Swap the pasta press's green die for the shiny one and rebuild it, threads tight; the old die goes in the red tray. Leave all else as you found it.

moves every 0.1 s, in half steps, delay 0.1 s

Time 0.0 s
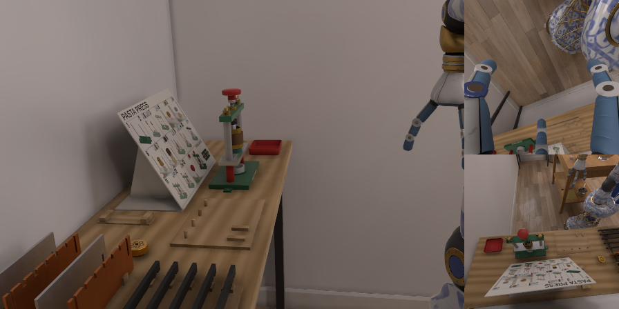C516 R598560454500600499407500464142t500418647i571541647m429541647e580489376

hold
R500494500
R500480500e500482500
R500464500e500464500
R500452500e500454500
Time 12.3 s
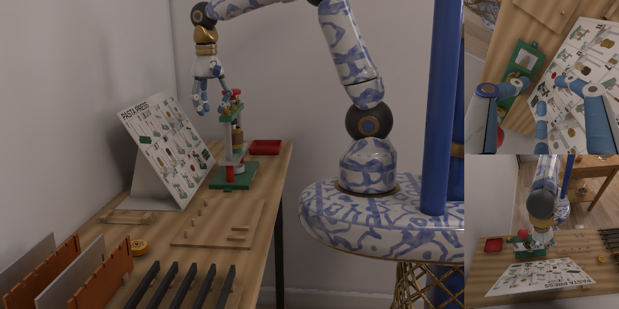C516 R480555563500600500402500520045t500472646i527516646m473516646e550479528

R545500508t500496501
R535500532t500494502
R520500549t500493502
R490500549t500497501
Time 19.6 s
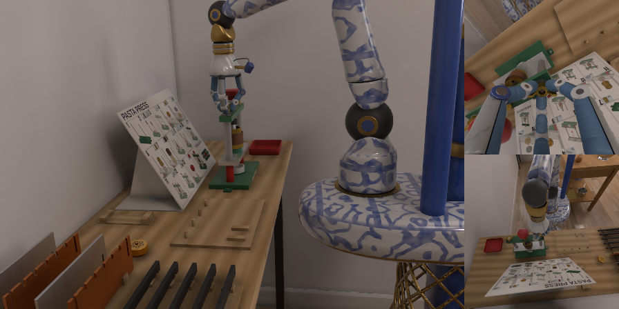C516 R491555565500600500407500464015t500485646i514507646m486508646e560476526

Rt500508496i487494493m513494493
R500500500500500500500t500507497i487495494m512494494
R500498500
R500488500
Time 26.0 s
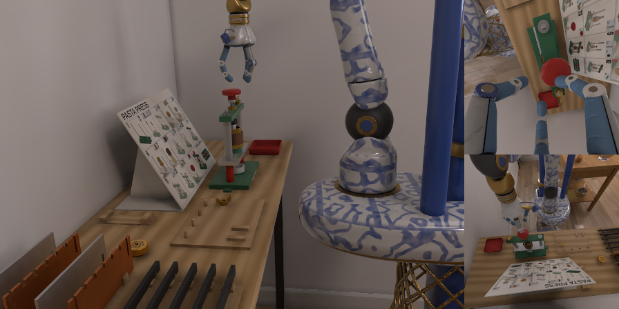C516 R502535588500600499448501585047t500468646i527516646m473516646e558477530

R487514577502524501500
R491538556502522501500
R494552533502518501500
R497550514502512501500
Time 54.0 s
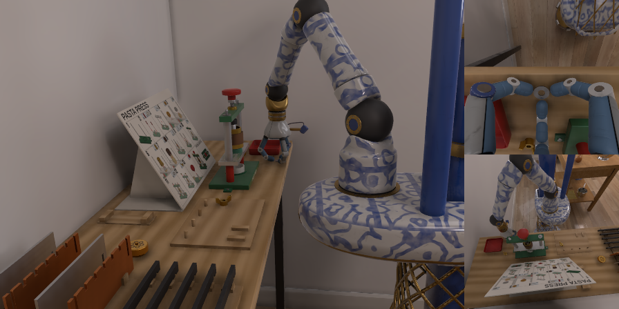C516 R532614619500600500434500425027t500477632i520512631m483510632e550494565

R500486500i502501501m498501500
R500460500
R500432500500504500500t500502500i499499500m498501500
R500408500500508500500
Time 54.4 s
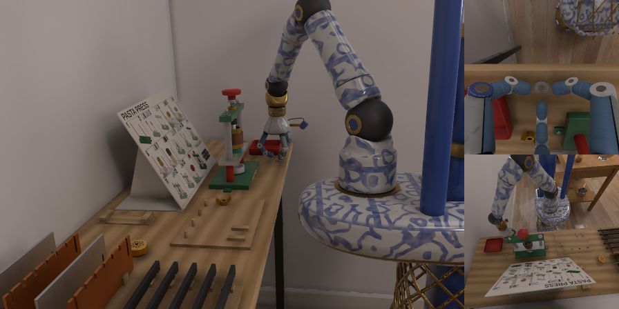C516 R532608619500600500433500425032t500475632i521513632m482511632e551492563

R500394500500510500500
R500390500498510499500t500501501
R500390500498512499500
R498390499498514499500i500500501
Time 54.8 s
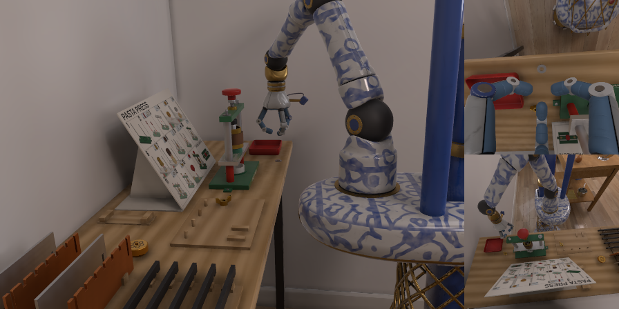C516 R532587619500600500428500431030t500477632i520512632m480512632e556485554

R498392499500512500500
R500392500500512500500
R496394495498512499500
R490400485498512499500
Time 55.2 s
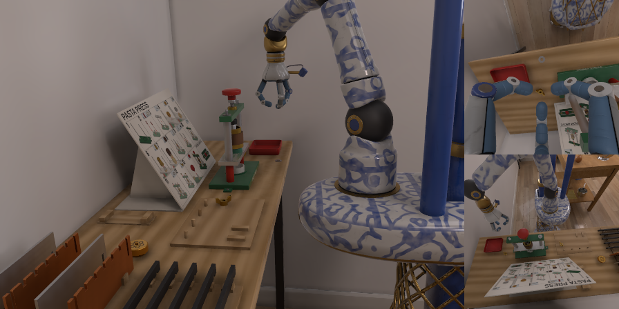C516 R532564619500600501422500438030t500477633i520512633m480512632e560481546

R477416470498512499500
R462434451499514502500
R448454435499514502500
R442472422498512499500
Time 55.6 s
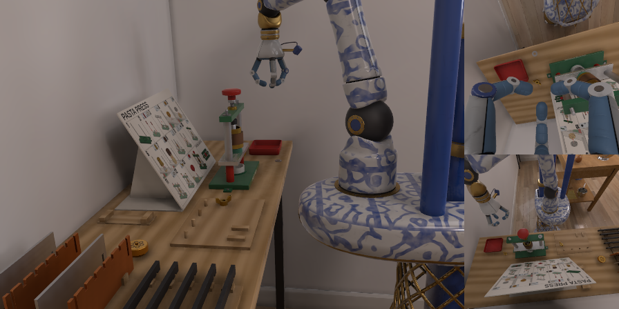C516 R526547611500600501416500446030t500477633i520512633m480512632e562478540

R436482415498512499500
R435486412497512501500
R435488412497512501500
R435488412499512502500
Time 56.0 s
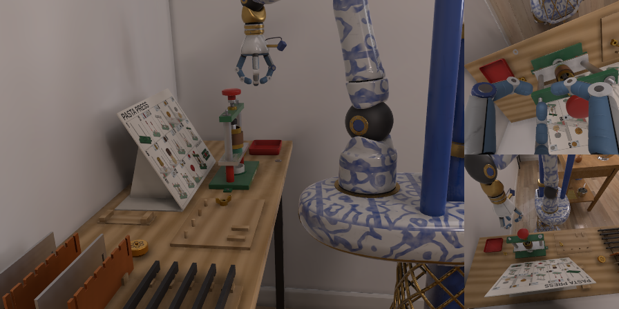C516 R512543593500600500412500453030t500477633i520512633m480512632e564476532

R434488411499512502500
R435488412497512501500
R439498418497512501500
R444516426497512501500
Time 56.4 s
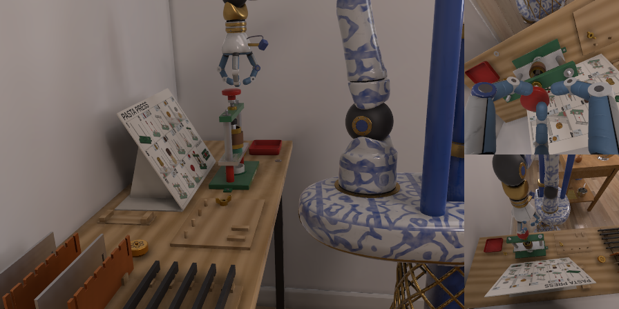C516 R499541575500600501408500462030t500477633i520512633m480512632e564475527

R459532445498510499500
R476542469500508500500
R489536487
R498518495499502502500
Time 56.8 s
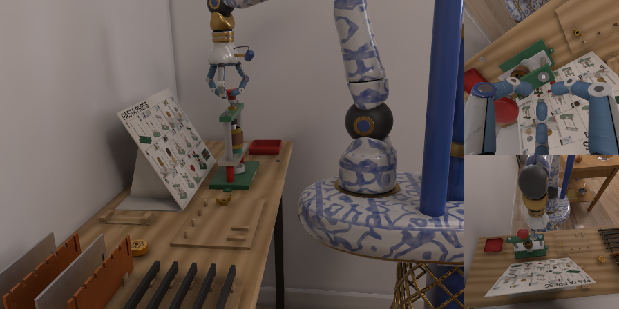C516 R491548565501600501405501468030t500477633i520512633m480512632e561476527

hold
hold
hold
R497520501
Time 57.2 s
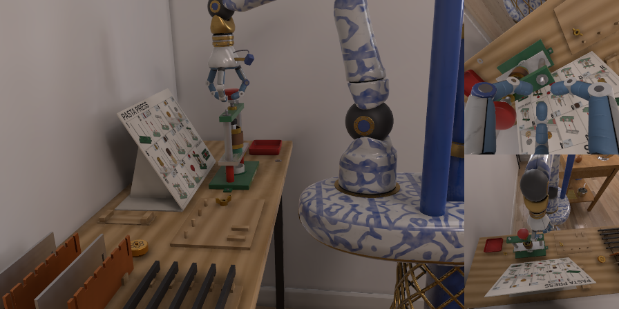C516 R491549565500600500405500469030t500477633i520512633m480512632e561476527

R497540501
R498544499
R500536500
R500528500
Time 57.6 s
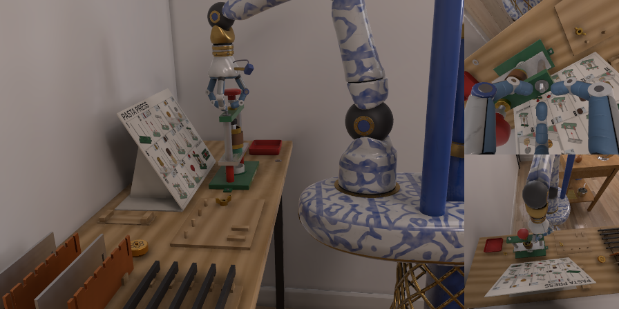C516 R491557565500600500405500469030t500477633i520512633m480512632e560476527

R500522500
R503512499
R500504500
hold
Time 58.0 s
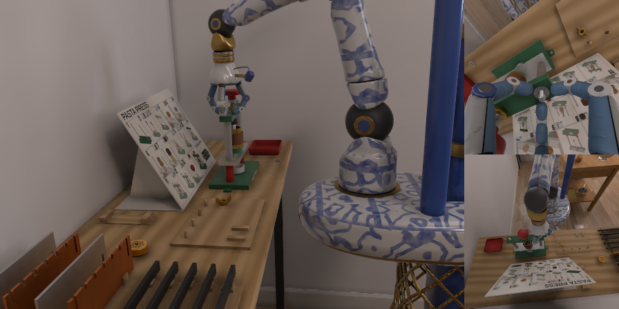C516 R491560565500600500405500468030t500477632i520512632m480512632e559476528

Rt500502500i498498500m502499500
Rt500504500i496497500m504498500
hold
Rt500504500i496498500m504498500
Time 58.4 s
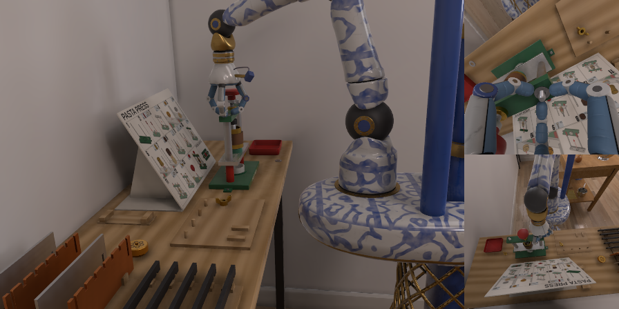C516 R491560565500600500405500469024t500480632i517510632m483510632e559476528

Rt500503501i496498501m504498501
Rt500503501m503498501
Rt500498501i501500501m504497501
Rm504497500
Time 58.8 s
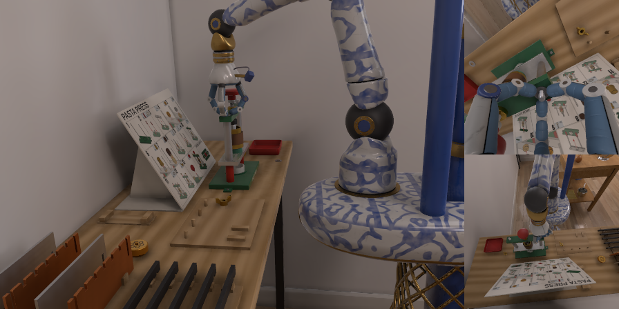C516 R491560565500600500405500468018t500483633i515509633m486508633e559476528

Rt500501499i497498498m502498498
Rt500504498i494497497m504498497
hold
Rm504498497
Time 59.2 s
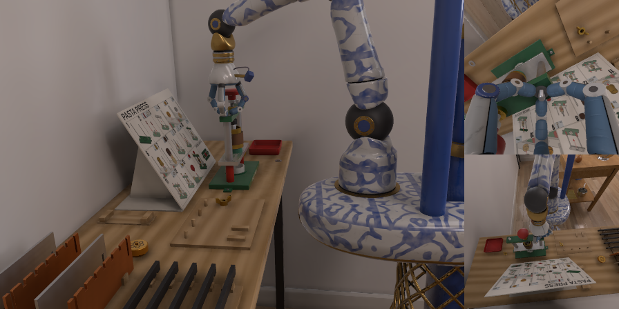C516 R491560565500600500405500468017t500482632i515509632m487507633e559476528

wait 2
R502494501
R502486501
R500482500
R500480500
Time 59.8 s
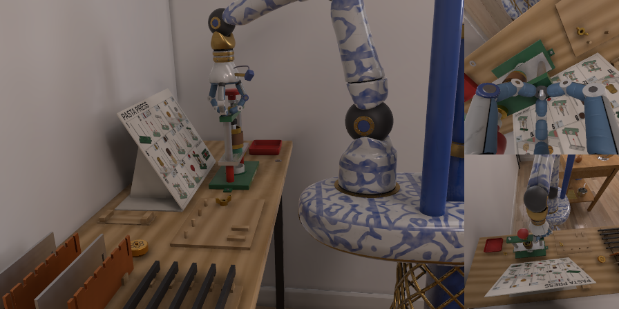C516 R491559565500600500405500468017t500482632i515509633m487507632e560476527

R500478496
R498478490500498500500
R498492470500496500500
R496512448500494500500
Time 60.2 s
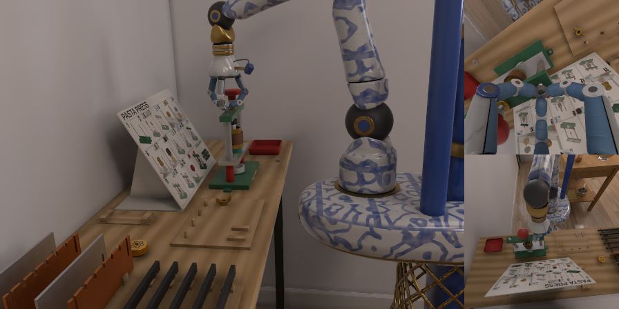C516 R491555564500600500405500468017t500482633i515509633m487507632e561476527

R493534427500492500500
R494552413498490499500
R492562408498490499500
R492564408499490502500
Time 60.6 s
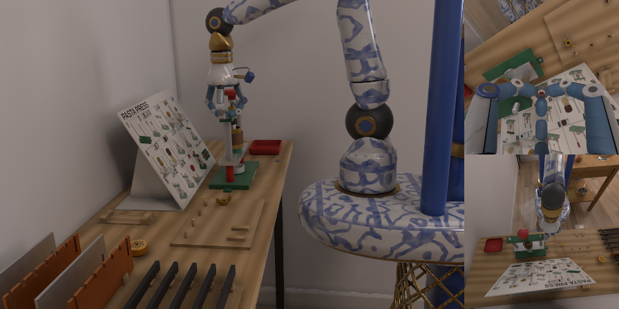C516 R490561550500600500407500463017t500482633i515509633m487507632e562475524

R493562406499490502500
R495562407498490499500
R494564409498490499500
R492568412499490502500
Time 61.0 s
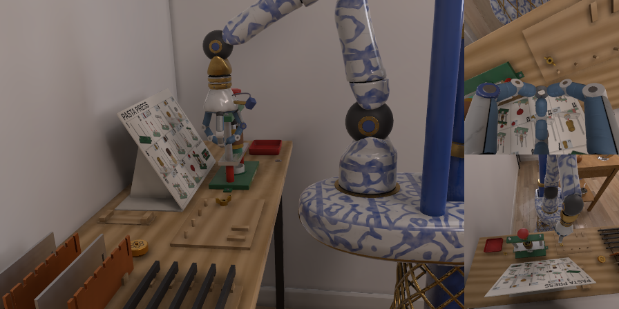C516 R488575530500600500410500456017t500482633i515509633m487507632e560476522

R493578422499490502500
R494590438498490499500
R496598460498490499500
R498598478499490502500i495495496m504499498
